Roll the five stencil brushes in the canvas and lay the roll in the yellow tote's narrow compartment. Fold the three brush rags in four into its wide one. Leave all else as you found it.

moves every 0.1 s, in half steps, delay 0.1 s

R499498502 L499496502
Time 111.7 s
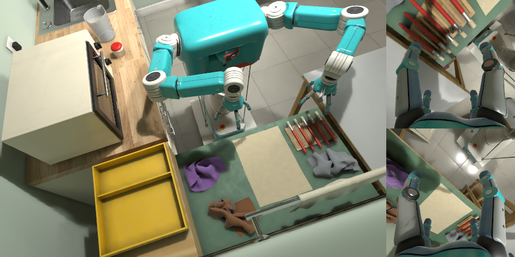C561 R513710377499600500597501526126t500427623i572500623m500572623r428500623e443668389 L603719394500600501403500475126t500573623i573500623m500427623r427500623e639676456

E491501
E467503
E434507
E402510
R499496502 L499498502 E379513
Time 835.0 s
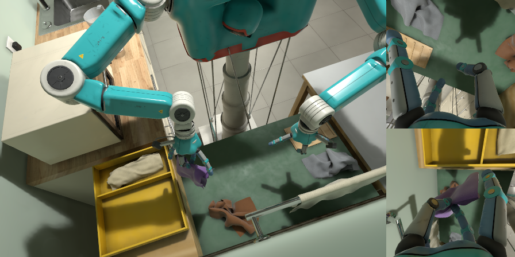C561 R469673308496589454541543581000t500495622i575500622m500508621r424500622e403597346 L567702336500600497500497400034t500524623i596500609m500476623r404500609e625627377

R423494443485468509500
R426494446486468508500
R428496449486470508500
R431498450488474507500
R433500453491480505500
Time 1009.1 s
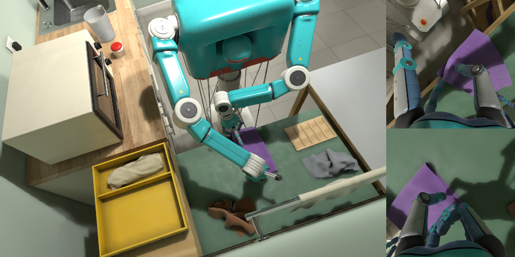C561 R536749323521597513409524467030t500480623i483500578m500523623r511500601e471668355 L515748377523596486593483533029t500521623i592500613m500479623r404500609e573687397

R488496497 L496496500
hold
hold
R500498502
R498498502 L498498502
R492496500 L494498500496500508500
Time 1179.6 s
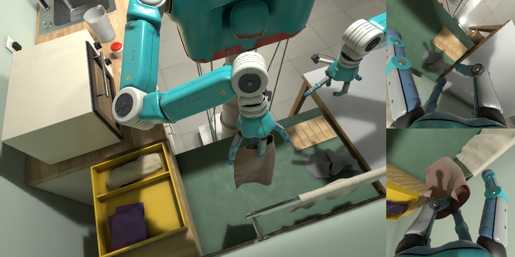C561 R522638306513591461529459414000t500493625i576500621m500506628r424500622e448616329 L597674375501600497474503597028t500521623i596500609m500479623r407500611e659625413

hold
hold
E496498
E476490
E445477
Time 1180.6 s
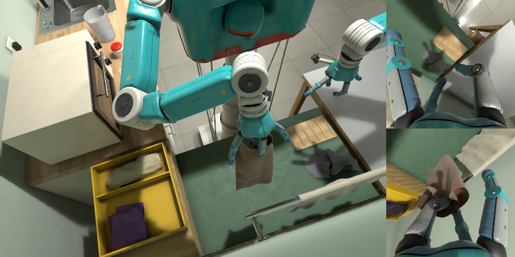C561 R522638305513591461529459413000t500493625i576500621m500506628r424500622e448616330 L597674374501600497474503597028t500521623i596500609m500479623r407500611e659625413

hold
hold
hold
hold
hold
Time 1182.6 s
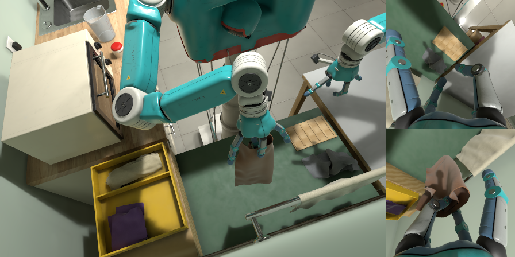C561 R522638305513591461529459413000t500493625i576500621m500506628r424500622e448616330 L597674374501600497474503597028t500521623i596500609m500479623r407500611e659625413

hold
hold
hold
R480496500e474488500
R460496501e450476501
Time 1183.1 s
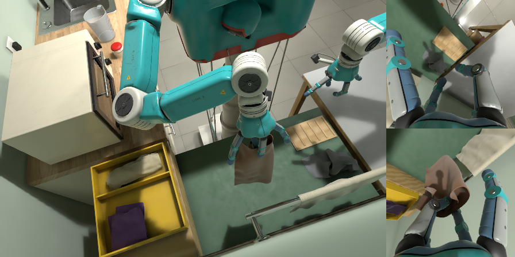C561 R522638305513591462529459413000t500493625i576500621m500506628r424500622e446615329 L597674374501600497474503597028t500521623i596500609m500479623r407500611e659625413

R450494498499500498500e444470503
R449494499e439472506
R450494501e445478510
R449494499497500500500
R443494498
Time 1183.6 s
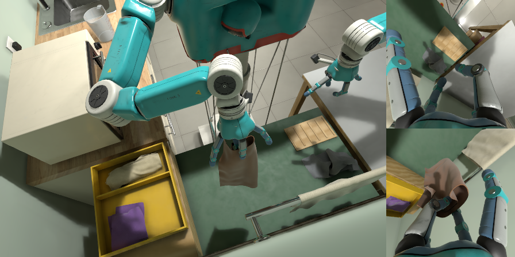C561 R508637305514591461529458414000t500493625i576500621m500506628r424500622e430609332 L597674374501600497474503597028t500521623i596500609m500479623r407500611e659625413

R439496499
R438496498
R435496497497500500500
R430496498
R424498500
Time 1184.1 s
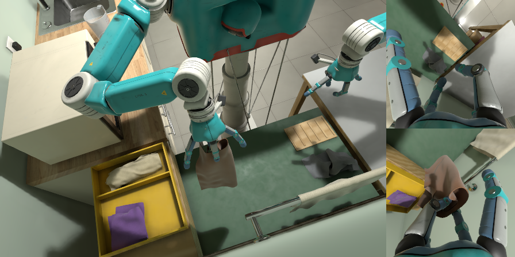C561 R491637304514590459529456415000t500493625i576500621m500506628r424500622e413607340 L597674374501600497474503597028t500521623i596500609m500479623r407500611e659625413

R420498498497500500500
R418498498e430490559
R416496499497500500500
R415498497
R416498496497500500500
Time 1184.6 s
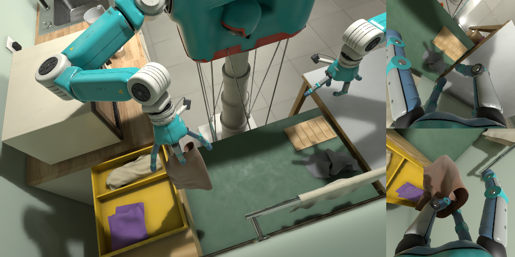C561 R468637303514589457529455416000t500493625i576500621m500506628r424500622e394601357 L597674374501600497474503597028t500521623i596500609m500479623r407500611e659625413

R421496495
R425496495497500500500
R430498494496500498500
R433500491
R435502492497500500500
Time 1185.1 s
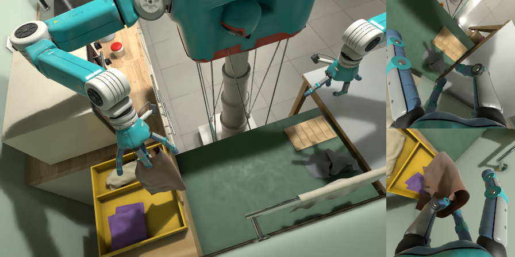C561 R447637301516588455529452417000t500493625i576500621m500506628r424500622e384588374 L597674374501600497474503597028t500521623i596500609m500479623r407500611e659625413

R444502493
R454502493497500500500
R469504496
R480506500
R488508501
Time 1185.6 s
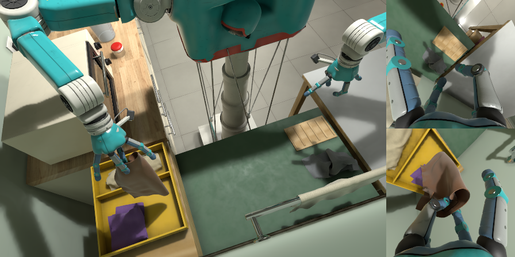C561 R435638299516587453529451418000t500493625i576500621m500506628r424500622e383578381 L597674374501600497474503597028t500521623i596500609m500479623r407500611e659625413

R494510502
R497512502499500498500
R497516502
R497516502
R498516501
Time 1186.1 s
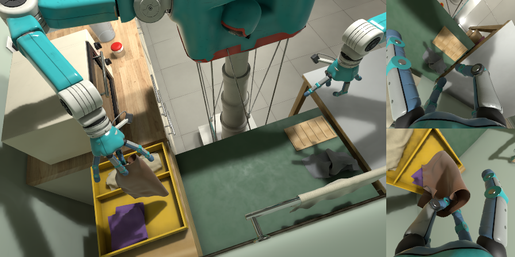C561 R433642299517587453528450418000t500493625i576500621m500506628r424500622e383579381 L597674374501600497474503597028t500521623i596500609m500479623r407500611e659625413

R498518501
R500516503
R500510503
hold
hold
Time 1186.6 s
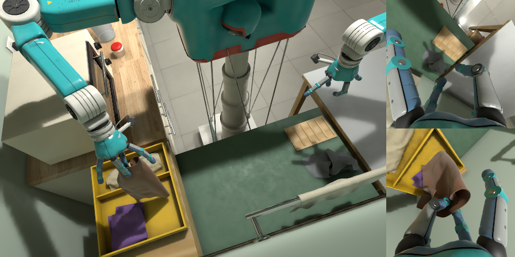C561 R433647299517587453528450418000t500493625i576500621m500506628r424500622e382582381 L597674374501600497474503597028t500521623i596500609m500479623r407500611e659625413

hold
hold
hold
R500496500
R502496499
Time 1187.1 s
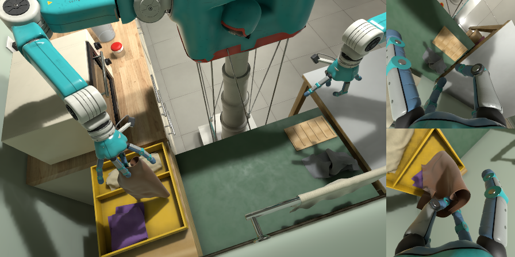C561 R433647299516587453528450418000t500493625i576500621m500506628r424500622e382582381 L597674374501600497474503597028t500521623i596500609m500479623r407500611e659625413

hold
hold
hold
hold
hold
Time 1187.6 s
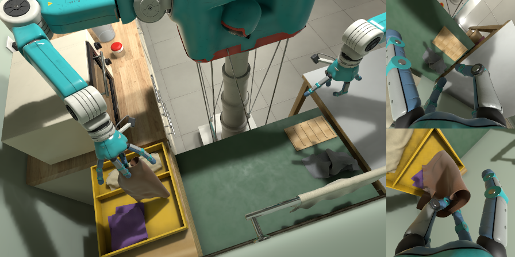C561 R433646299516587453528450418000t500493625i576500621m500506628r424500622e382582380 L597674374501600497474503597028t500521623i596500609m500479623r407500611e659625413

hold
hold
hold
hold
hold
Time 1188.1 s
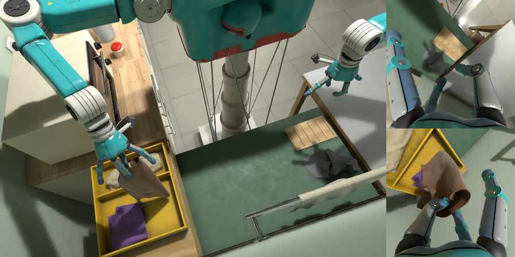C561 R433646299517587453528450418000t500493625i576500621m500506628r424500622e382582380 L597674374501600497474503597028t500521623i596500609m500479623r407500611e659625413

hold
R499498506500496500500
R500498510500492500500
R501500512500490500500
R500500510500490500500
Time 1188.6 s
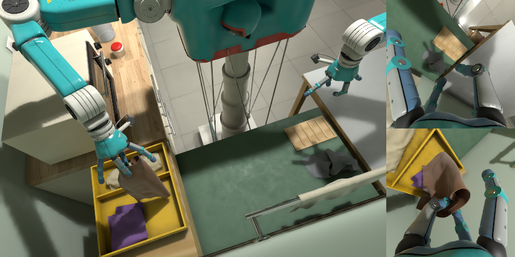C561 R434647301519587454532450420000t500493625i576500621m500506628r424500622e382580381 L597674374501600497474503597028t500521623i596500609m500479623r407500611e659625413

R499502506500492500500
R500504503500494500500
R500508500500496500500
R500510497
R502514496
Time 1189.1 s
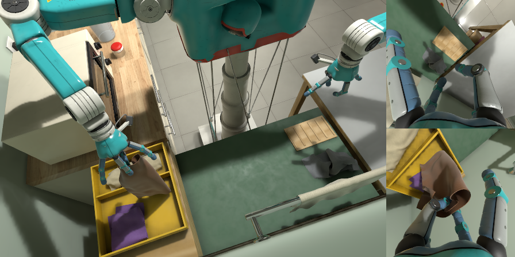C561 R434649301521587455536450421000t500493625i576500621m500506628r424500622e382581381 L597674374501600497474503597028t500521623i596500609m500479623r407500611e659625413

R502518493
R503518490
R503516488
R505516484
R507514480500502500500
